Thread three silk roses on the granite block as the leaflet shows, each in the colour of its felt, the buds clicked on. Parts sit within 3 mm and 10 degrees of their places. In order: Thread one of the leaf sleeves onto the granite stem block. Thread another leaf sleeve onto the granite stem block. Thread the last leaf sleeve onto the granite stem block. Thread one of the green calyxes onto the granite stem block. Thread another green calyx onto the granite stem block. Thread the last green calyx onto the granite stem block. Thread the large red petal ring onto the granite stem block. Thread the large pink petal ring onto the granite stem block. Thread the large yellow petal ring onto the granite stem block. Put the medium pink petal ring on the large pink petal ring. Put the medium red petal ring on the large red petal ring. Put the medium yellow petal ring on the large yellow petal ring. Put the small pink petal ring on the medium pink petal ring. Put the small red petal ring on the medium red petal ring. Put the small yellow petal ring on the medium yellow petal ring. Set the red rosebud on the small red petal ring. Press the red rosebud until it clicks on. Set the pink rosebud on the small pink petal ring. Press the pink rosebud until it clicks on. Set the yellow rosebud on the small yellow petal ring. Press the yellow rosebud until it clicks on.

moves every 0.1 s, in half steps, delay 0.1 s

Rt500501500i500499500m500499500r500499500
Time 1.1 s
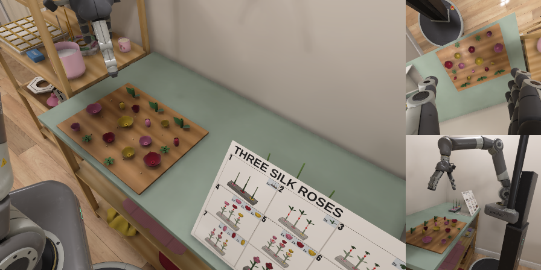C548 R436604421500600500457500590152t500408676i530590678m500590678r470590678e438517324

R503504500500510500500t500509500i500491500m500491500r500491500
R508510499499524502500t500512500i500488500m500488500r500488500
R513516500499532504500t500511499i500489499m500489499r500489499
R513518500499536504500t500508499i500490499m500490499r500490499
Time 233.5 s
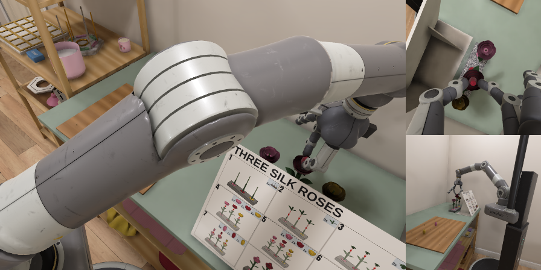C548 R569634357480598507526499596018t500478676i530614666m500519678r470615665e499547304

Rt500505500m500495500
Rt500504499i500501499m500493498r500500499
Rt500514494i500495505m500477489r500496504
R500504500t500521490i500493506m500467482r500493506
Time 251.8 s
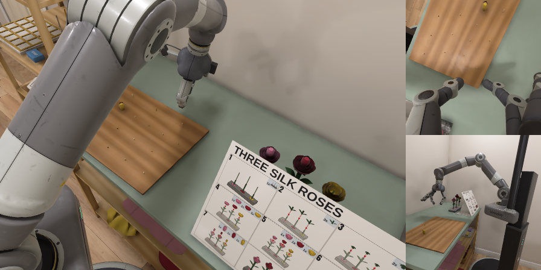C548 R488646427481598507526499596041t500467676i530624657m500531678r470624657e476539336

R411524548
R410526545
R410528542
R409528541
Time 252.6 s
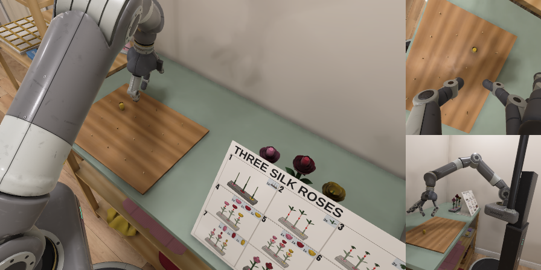C548 R447659447481598507526499596041t500467676i530624657m500531678r470624657e463546354

R422534521
R443534515
R468526507
R487512503
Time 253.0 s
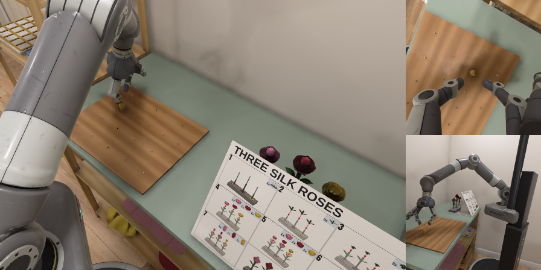C548 R430667451481598507526499597041t500467676i530624657m500531678r470624657e456550362

hold
hold
R500520500t500502500m500497500
R500538500t500505500m500495500e513524513
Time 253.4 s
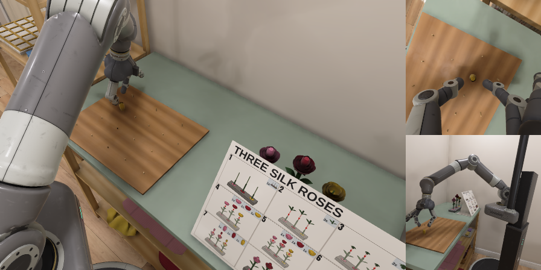C548 R429668452481598507526498596041t500467676i530624657m500531678r470624657e456551363

R500542500m500495500e510524513
R502534501t500505500m500495500
R500524500t500505500m500495500
R500516500t500505500m500495500
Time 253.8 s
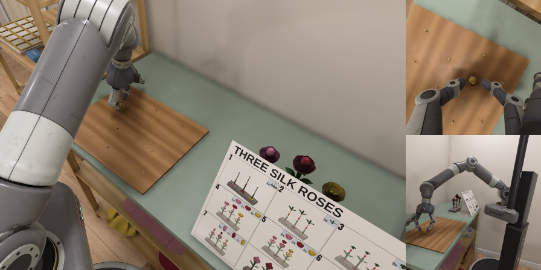C548 R429676452480598507526498597031t500471676i530624657m500526678r470624657e457555365

Rt500505500m500495500
R498500499t500505500m500495500
Rt500505500m500495500
Rt500505500m500495500
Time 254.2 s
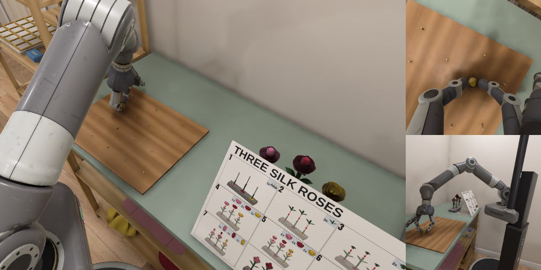C548 R429679452480598507526498597020t500477676i530624657m500520678r470624657e457556366

R500500500t500505500m500495500
Rt500501500m500497499
Rt500504498i500496503m500492496r500496503
Rt500508497i500493506m500486494r500493506
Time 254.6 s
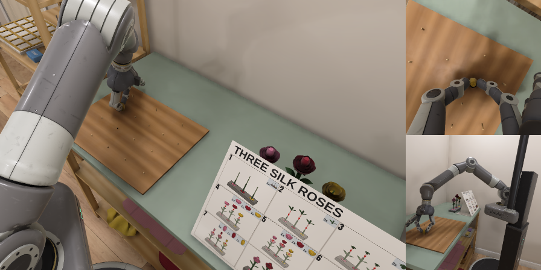C548 R428679452480598507526498597014t500480676i530624657m500517679r470624657e457556366

Rt500509496i500493506m500486494r500493506
Rt500510496i500492506r500492506
R500498500i500492506r500492506
R500488500i500492506r500492506
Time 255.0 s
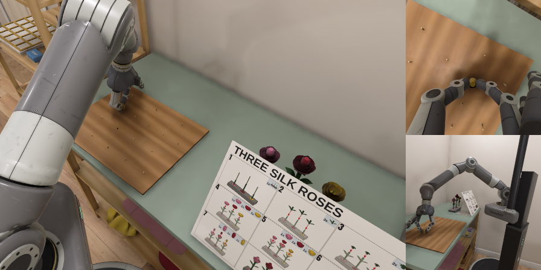C548 R428679452480598507526498597012t500480676i530615664m500516677r470615664e457556366

R500476500i500492505r500492505
R501462498i500492505r500492505
R505454497i500492505r500492505
R526446491i500492505r500492505
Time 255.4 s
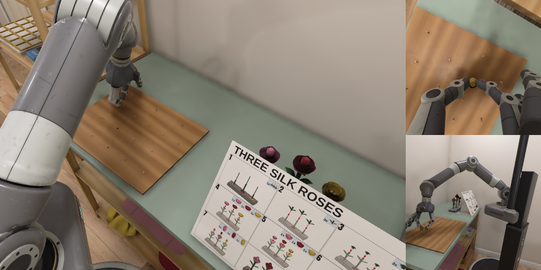C548 R429672452480598507526498597012t500480676i530606671m500516677r470606671e457554364

R551444483
R571446474
R579452467
R582456464
